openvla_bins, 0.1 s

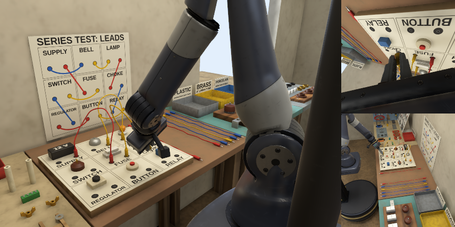R -66 94 776, -4 46 89, -64 67 -38, 10. Base. Camera 467, 0 -94 -34

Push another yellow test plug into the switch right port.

105 133 125 124 129 155 0 128 128 128
